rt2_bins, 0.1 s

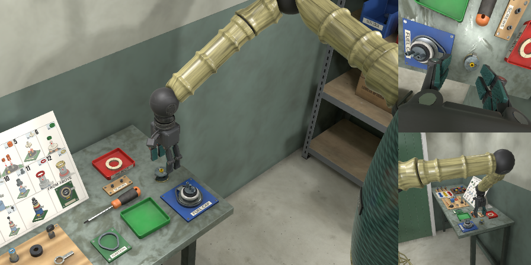R 725 -349 95, -1 0 -100, 82 -58 -1, 65. Camera 411 780 1201, 14 -75 -64, -98 -22 4

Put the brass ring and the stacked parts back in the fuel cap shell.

0 132 126 123 128 128 128 107
